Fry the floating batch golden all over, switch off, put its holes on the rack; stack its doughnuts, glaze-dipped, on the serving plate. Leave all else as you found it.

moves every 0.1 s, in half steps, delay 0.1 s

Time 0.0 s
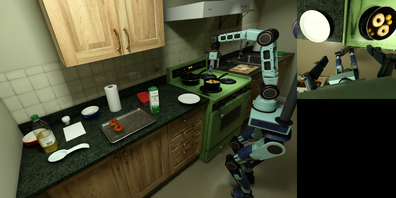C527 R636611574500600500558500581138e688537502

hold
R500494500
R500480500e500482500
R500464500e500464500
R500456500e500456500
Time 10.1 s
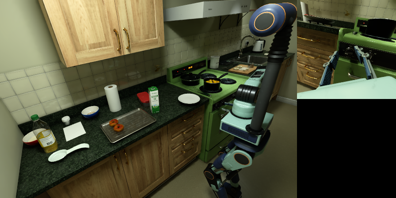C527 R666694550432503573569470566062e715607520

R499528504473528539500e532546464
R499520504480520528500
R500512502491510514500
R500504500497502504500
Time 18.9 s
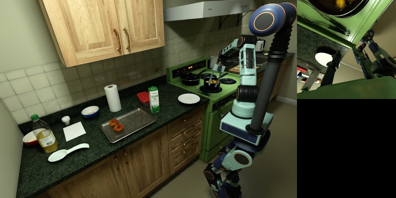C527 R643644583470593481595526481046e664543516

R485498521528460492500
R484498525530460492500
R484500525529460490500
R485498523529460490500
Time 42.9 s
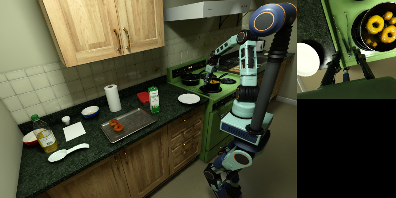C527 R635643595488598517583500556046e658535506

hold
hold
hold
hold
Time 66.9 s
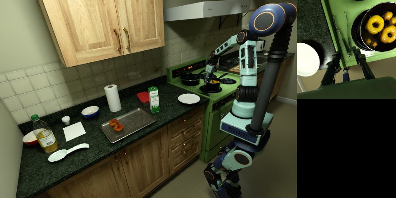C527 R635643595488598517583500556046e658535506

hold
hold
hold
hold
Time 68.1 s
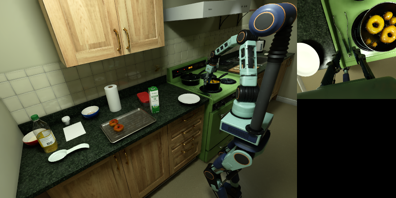C527 R635643595488598517583500556046e658535506

hold
hold
hold
hold
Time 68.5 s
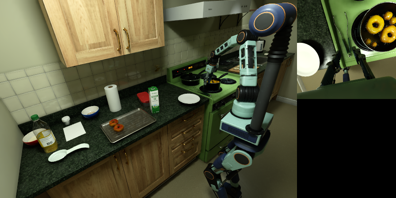C527 R635643595488598517583500556046e658535506

hold
hold
hold
hold
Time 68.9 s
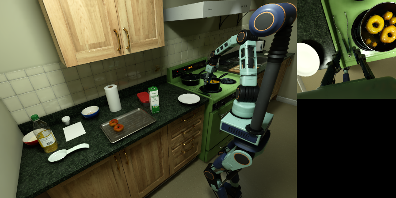C527 R635643595488598517583500556046e658535506

hold
hold
hold
hold
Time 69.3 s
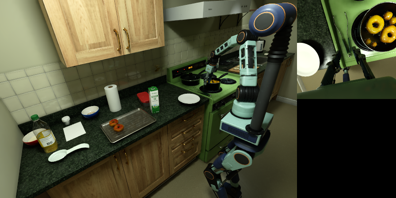C527 R635643595488598517583500556046e658535506

hold
hold
hold
hold
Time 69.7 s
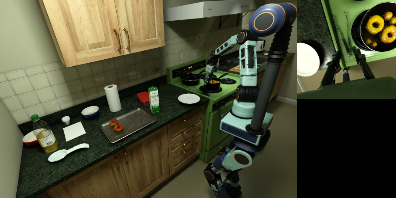C527 R635643595488598517583500556046e658535506

hold
hold
hold
hold
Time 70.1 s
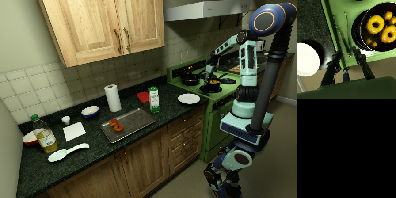C527 R635643595488598517583500556046e658535506

hold
hold
hold
hold
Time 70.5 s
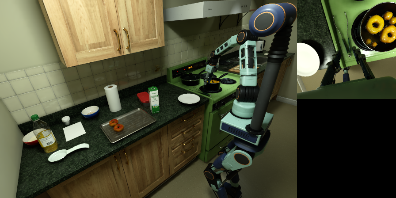C527 R635643595488598517583500556046e658535506

hold
hold
hold
hold
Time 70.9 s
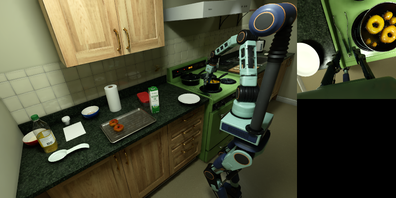C527 R635643595488598517583500556046e658535506

hold
hold
hold
hold
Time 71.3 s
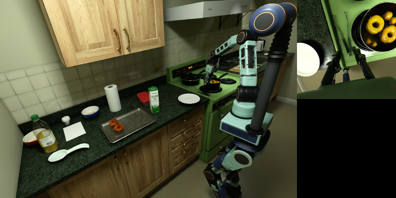C527 R635643595488598517583500556046e658535506

hold
hold
hold
hold
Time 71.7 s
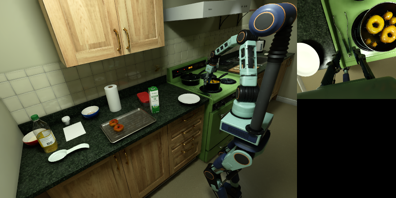C527 R635643595488598517583500556046e658535506

hold
hold
hold
hold
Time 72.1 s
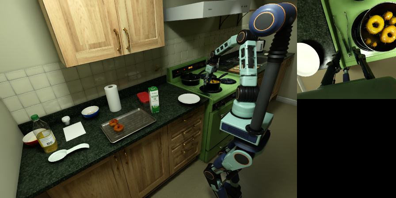C527 R635643595488598517583500556046e658535506

hold
hold
hold
hold
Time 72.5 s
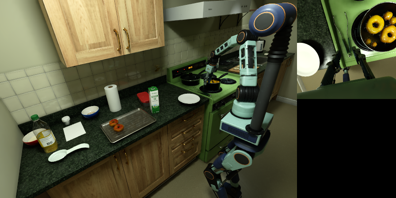C527 R635643595488598517583500556046e658535506

hold
hold
hold
hold
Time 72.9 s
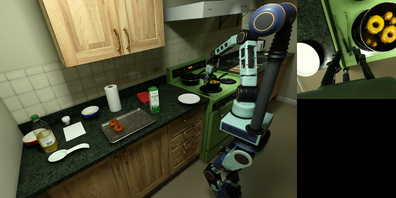C527 R635643595488598517583500556046e658535506

hold
hold
hold
hold
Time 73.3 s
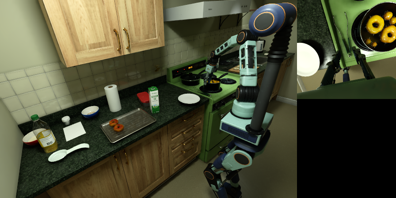C527 R635643595488598517583500556046e658535506

hold
hold
hold
hold
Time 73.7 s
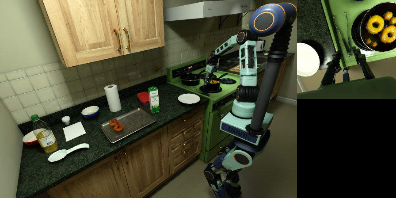C527 R635643595488598517583500556046e658535506

hold
hold
hold
hold
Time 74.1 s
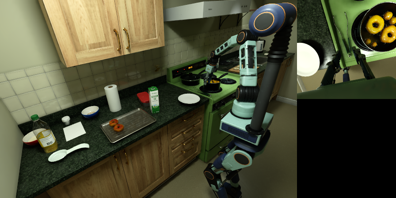C527 R635643595488598517583500556046e658535506

hold
hold
hold
hold
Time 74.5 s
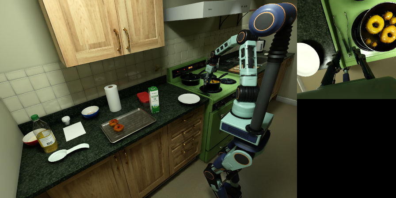C527 R635643595488598517583500556046e658535506

hold
hold
hold
hold
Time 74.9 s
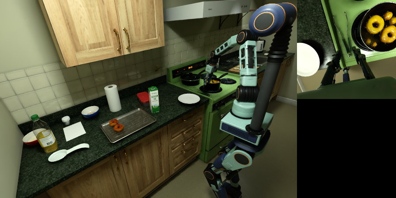C527 R635643595488598517583500556046e658535506

hold
hold
hold
hold
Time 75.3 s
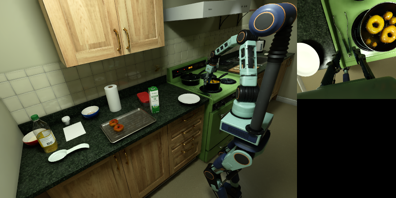C527 R635643595488598517583500556046e658535506

hold
hold
hold
hold
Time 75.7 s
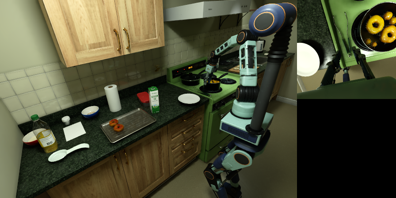C527 R635643595488598517583500556046e658535506

hold
hold
hold
hold
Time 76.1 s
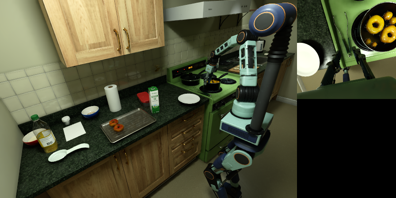C527 R635643595488598517583500556046e658535506

hold
hold
hold
hold
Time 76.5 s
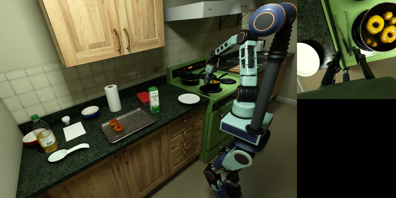C527 R635643595488598517583500556046e658535506

hold
hold
hold
hold
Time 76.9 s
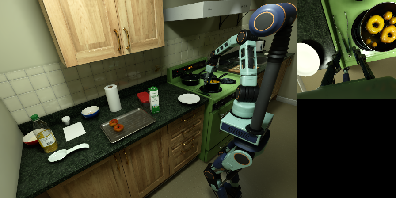C527 R635643595488598517583500556046e658535506

hold
hold
hold
hold
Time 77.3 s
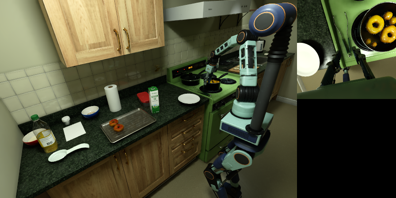C527 R635643595488598517583500556046e658535506

hold
hold
hold
hold
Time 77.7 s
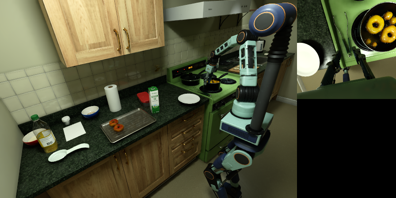C527 R635643595488598517583500556046e658535506

hold
hold
hold
hold
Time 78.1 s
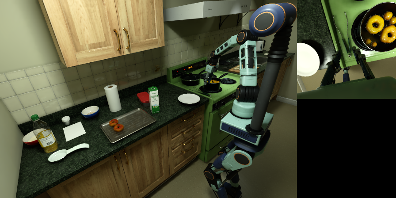C527 R635643595488598517583500556046e658535506

hold
hold
hold
hold
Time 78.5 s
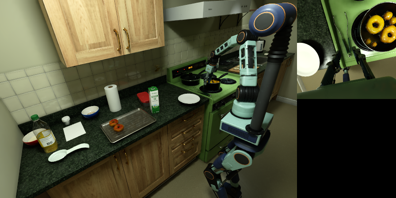C527 R635643595488598517583500556046e658535506

hold
hold
hold
hold
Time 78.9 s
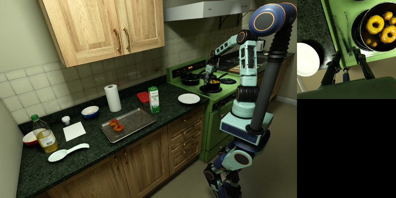C527 R635643595488598517583500556046e658535506

hold
hold
hold
hold
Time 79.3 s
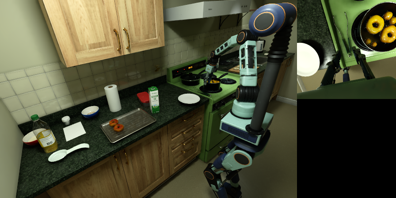C527 R635643595488598517583500556046e658535506

hold
hold
hold
hold
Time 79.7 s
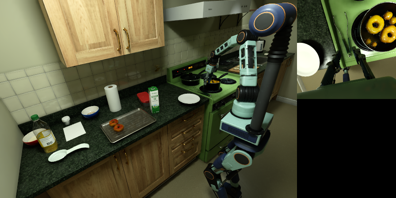C527 R635643595488598517583500556046e658535506

hold
hold
hold
hold
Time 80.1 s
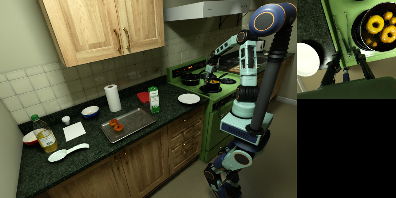C527 R635643595488598517583500556046e658535506

hold
hold
hold
hold
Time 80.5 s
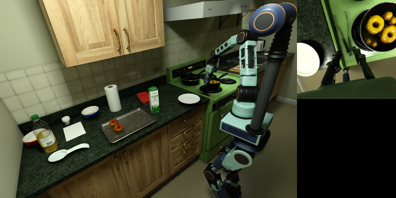C527 R635643595488598517583500556046e658535506

hold
hold
hold
hold
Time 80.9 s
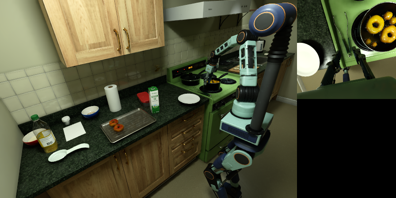C527 R635643595488598517583500556046e658535506

hold
hold
hold
hold
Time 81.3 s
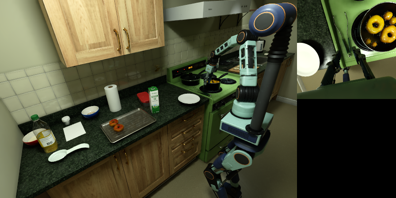C527 R635643595488598517583500556046e658535506

hold
hold
hold
hold
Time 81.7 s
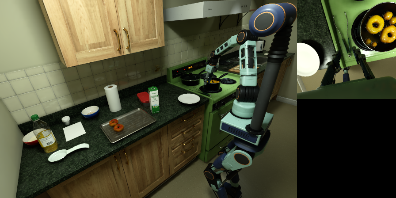C527 R635643595488598517583500556046e658535506

hold
hold
hold
hold
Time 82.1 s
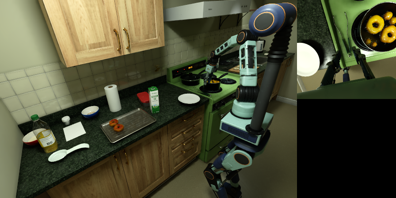C527 R635643595488598517583500556046e658535506

hold
hold
hold
hold
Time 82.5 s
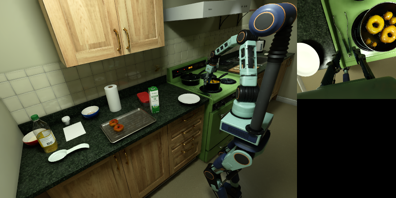C527 R635643595488598517583500556046e658535506

hold
hold
hold
hold
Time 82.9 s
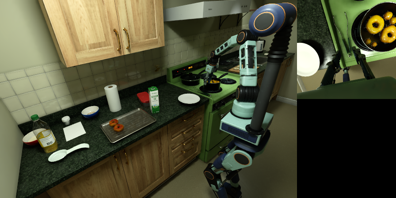C527 R635643595488598517583500556046e658535506

hold
hold
hold
hold
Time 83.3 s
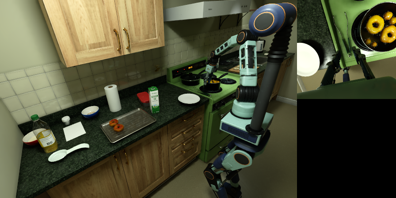C527 R635643595488598517583500556046e658535506

hold
hold
hold
hold
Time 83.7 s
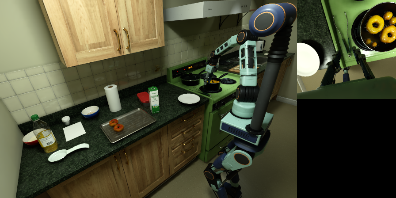C527 R635643595488598517583500556046e658535506

hold
hold
hold
hold
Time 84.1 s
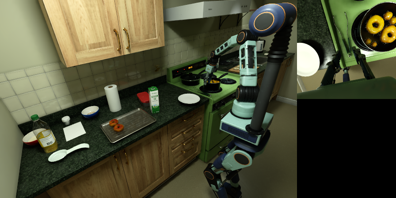C527 R635643595488598517583500556046e658535506

hold
hold
hold
hold
